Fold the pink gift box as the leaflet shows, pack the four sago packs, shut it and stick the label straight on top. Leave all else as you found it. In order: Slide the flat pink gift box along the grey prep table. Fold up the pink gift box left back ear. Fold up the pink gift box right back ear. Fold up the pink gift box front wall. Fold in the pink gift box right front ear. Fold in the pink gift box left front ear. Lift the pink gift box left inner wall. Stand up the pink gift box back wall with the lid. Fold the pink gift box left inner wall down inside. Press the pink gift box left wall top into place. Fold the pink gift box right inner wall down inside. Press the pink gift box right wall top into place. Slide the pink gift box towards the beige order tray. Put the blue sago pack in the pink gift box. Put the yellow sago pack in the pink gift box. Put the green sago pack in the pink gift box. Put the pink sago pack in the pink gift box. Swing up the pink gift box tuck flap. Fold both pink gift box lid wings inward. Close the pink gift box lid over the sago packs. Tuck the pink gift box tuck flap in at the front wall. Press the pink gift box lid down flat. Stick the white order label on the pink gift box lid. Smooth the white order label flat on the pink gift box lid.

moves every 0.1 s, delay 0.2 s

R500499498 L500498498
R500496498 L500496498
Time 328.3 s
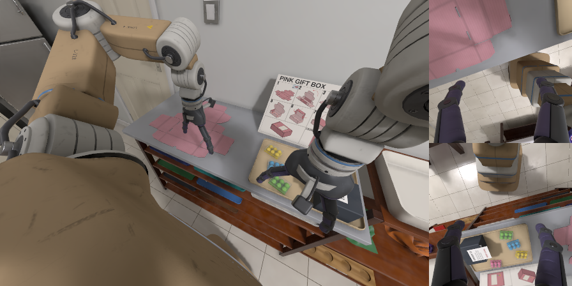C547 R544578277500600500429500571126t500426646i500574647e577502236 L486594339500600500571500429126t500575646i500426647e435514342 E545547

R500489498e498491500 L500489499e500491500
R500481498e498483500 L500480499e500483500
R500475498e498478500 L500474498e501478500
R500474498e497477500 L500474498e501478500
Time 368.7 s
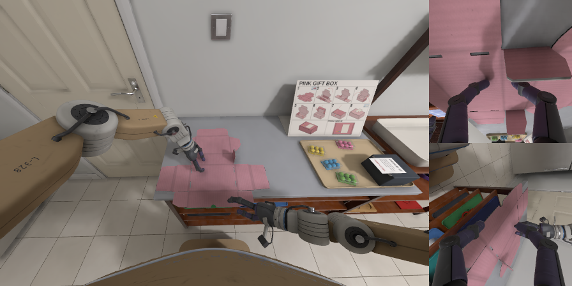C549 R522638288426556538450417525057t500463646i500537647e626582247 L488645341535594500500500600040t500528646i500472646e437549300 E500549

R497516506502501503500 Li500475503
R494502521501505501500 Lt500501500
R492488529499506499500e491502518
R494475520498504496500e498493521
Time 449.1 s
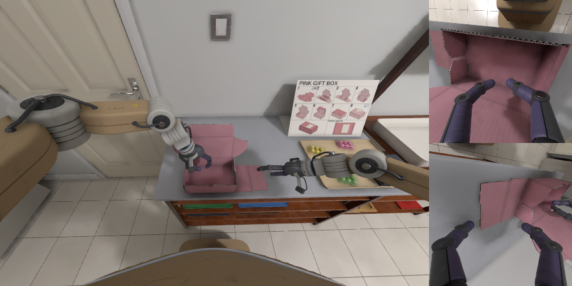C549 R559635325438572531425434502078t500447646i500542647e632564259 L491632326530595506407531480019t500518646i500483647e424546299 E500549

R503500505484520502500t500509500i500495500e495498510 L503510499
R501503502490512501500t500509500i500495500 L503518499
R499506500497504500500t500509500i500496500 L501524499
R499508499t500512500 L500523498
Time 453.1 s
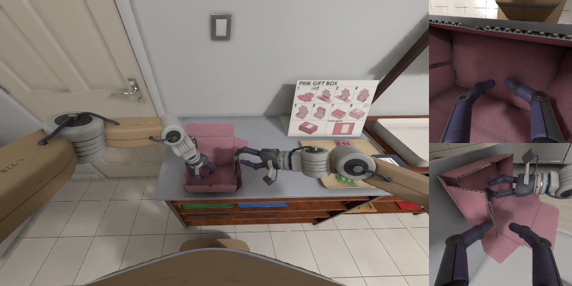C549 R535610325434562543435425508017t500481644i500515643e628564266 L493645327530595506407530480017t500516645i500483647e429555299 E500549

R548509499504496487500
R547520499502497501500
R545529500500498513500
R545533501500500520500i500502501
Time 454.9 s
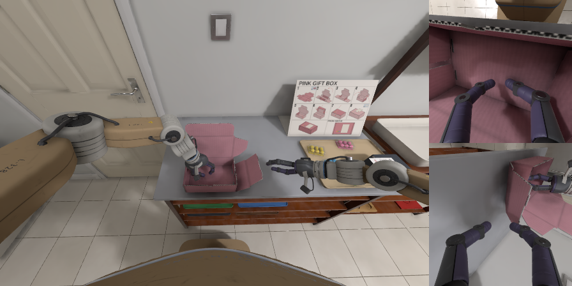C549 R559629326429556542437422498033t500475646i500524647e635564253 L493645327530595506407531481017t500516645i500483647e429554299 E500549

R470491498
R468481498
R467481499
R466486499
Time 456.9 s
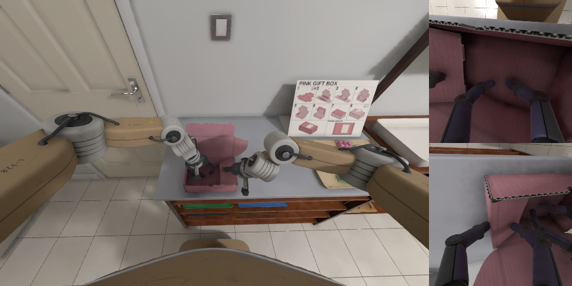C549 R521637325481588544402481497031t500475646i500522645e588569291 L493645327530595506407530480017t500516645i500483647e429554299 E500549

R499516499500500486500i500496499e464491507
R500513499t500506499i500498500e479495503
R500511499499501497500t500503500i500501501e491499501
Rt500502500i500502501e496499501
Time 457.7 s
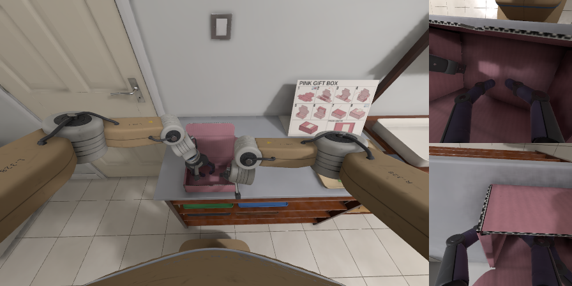C549 R522644325499590544400500497026t500477645i500520646e573565295 L493644327530595506407531480017t500516645i500483647e429554299 E500549

R503499499t500513496i500484494e501494502
R504499499t500513496i500482494e503496501
R504499498
R505498498t500509497i500484495
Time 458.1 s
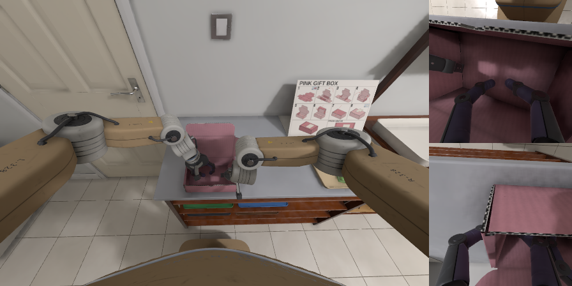C549 R523645325499590544400500498022t500481645i500519645e574563296 L493645327530595506407531480017t500516645i500483647e429554298 E500549

R505498499t500511496i500480492
Rt500513495i500476490
Rt500514494i500472488
Rt500514494i500471487
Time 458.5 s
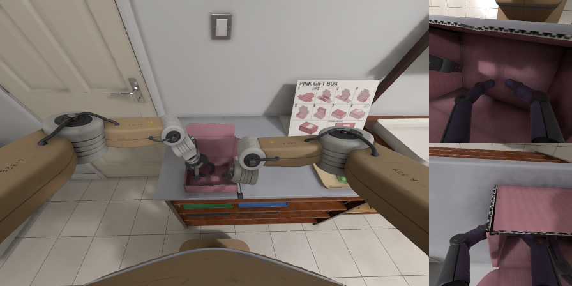C549 R524644324498590544400500497021t500483645i500520646e575562296 L494645327530595506407531481017t500516645i500483647e430554298 E500549

Rt500515493i500470486
Rt500517493i500470486
Rt500518492
Rt500518492i500480491 Lt500517504
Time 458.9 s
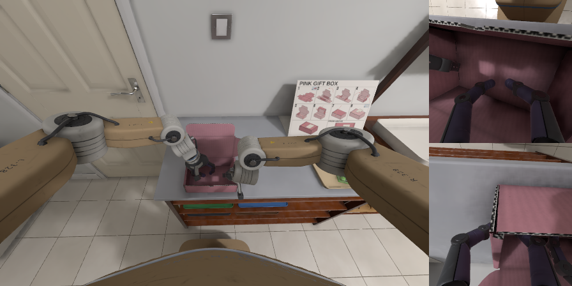C549 R524645324499590544400500498004t500487643i500508643e575562296 L493645327530595506407531480017t500516645i500483647e429554298 E500549

Rt500519491i500479489
R500498498500500502500t500519491i500478489
R500498498500500506500t500514494i500484493
R500498498500500508500t500508497i500493498 Lt500517505
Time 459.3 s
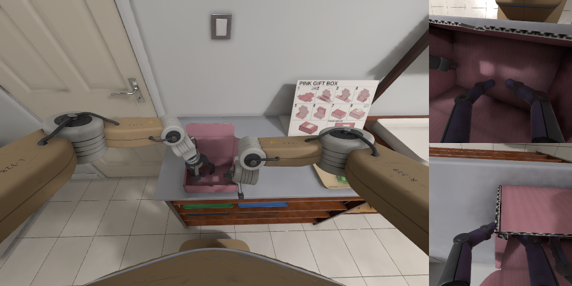C549 R524645324497590544400498498003t500488644i500508644e576562296 L493645327530595506407531481017t500516645i500483647e429554298 E500549

R500499497500501509500t500510496i500490496
R500500497500501510500t500508497i500493497
R500500497500500510500t500510495i500489495
R500499497499500507500t500512494i500486493
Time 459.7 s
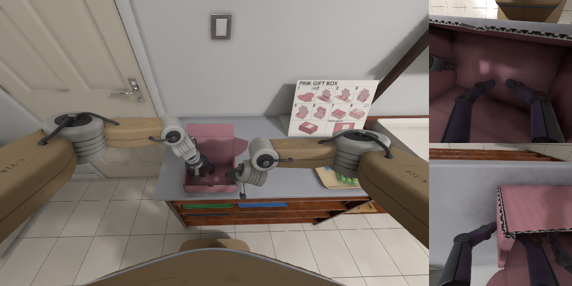C549 R524645324485588544401484499005t500488644i500509645e585564294 L493645327530595506407531481017t500517645i500483647e429555298 E500549

Rt500515493i500483491
R499500497500500501500t500516492i500479489
Rt500518491i500476487 Lt500516505
Rt500519490i500475485
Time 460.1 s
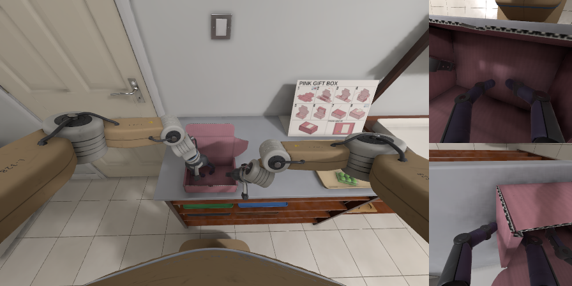C549 R525645324481588544402480499004t500489644i500509645e590564293 L493645327530595506407531480017t500517645i500483647e429554298 E500549

R498500497500499497500t500520490i500474485
R497501497500499491500
R497501497499500487500
R497502497499500485500e455495507
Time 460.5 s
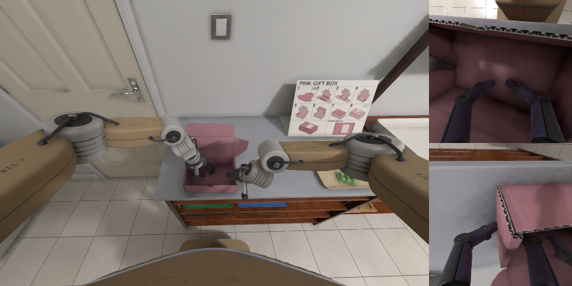C549 R524645324488589544401488498003t500489644i500509645e586564294 L493645327530595506407530480017t500517645i500483647e429554298 E500549

R497501498500500487500
Lt500516506
hold
hold
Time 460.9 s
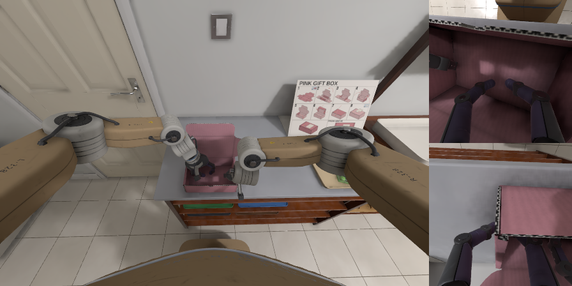C549 R524645324500590544400501498003t500489644i500508644e574562296 L493644327530595506407531481017t500516645i500483647e429554298 E500549

hold
Rt500511495i500487494
Rt500500501i500499500
Rt500498500i500502500 Lt500517504
Rt500496499i500504500
R500501498t500494500i500509501
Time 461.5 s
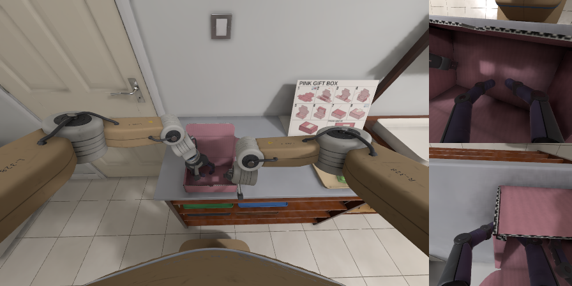C549 R524645324500590544400501499006t500486645i500509644e573562296 L493644327530595506407531480017t500516646i500483647e429554299 E500549

Rt500493500i500511501
Rt500495501i500508502
hold
R500488500497500500500i500502501e498485505
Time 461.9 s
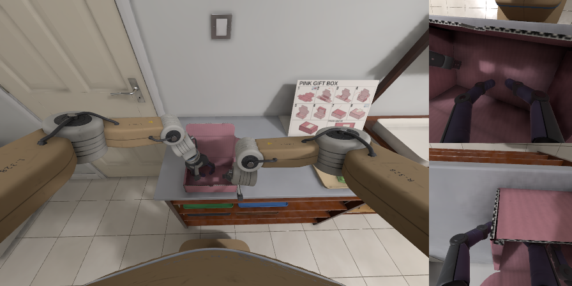C549 R524645324501590544400501499023t500479645i500519645e573562296 L493644327530595506407531480017t500516645i500483647e429554299 E500549

R500468499492501500500e497461512
R499457499488501502500e500450512
R497457499487500503500e504452508
R493466500488500506500e508462504 Lt500517504
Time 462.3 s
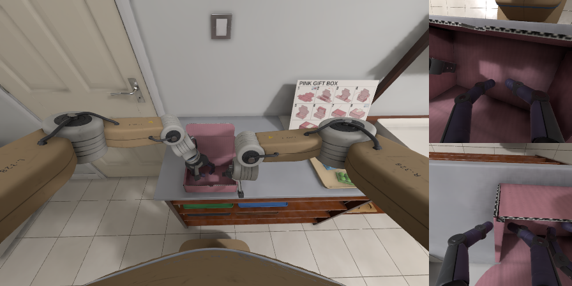C549 R524634323500594535400500499026t500478645i500520646e573549300 L493644327530595506407531480017t500516645i500483647e429554298 E500549

R486480501490500511500e512480501
R487491502493499510500
R493496501
R498499500499500502500
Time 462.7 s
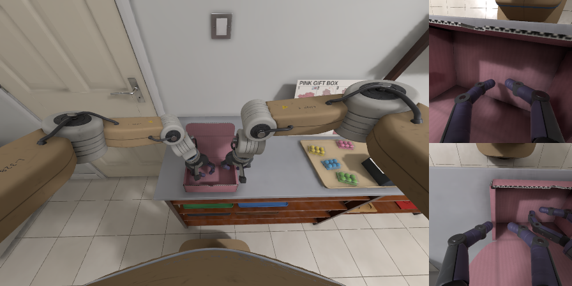C549 R520625324489597523401489499026t500478645i500521646e577539301 L493644327530595506407531480017t500516645i500483647e429554298 E500549

R499499499
hold
R500501499
R500507499
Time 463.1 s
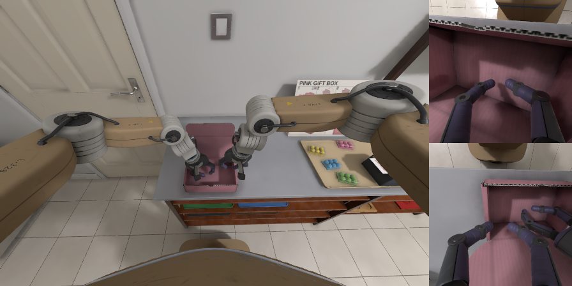C549 R519625324486597521401486499026t500478645i500521646e577539300 L493644327530595506407531481017t500516645i500483647e429554298 E500549

R500511500 Lt500516505
R500511500
R500509499t500499501
Rt500496502
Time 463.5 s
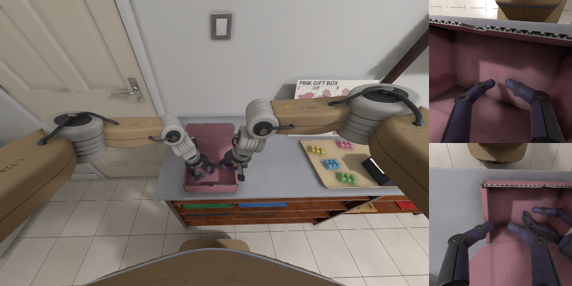C549 R518628324486597521401486499023t500481645i500521646e577542300 L493644327530595506407531481017t500516645i500483647e429554298 E500549

Rt500493503
Rt500492503
Rt500491503
R503497500t500490503
R503490500t500490503
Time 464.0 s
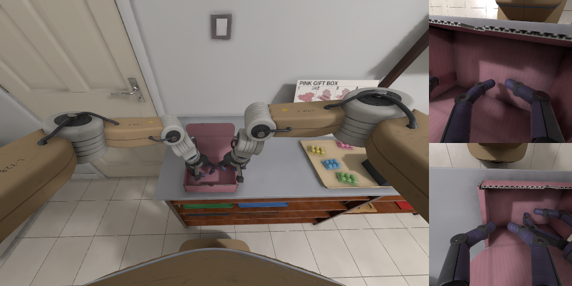C549 R518629324486597521401486499021t500483645i500521646e577542300 L493644327530595506407531481017t500516645i500483647e430554299 E500549

R504488499t500489503 Lt500517506
R504493499
R503499499t500496501
R501504499t500504499
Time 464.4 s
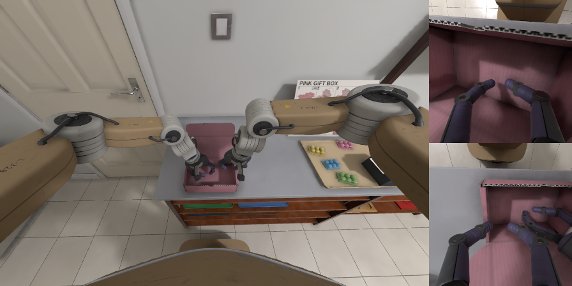C549 R519626324486597521401486499031t500473648i500521646e578540300 L493644327530595506407531480017t500516645i500483647e429554299 E500549

R500507499t500506498
R500508500
R499508499500499500500t500504499
Rt500503500 Lt500517504
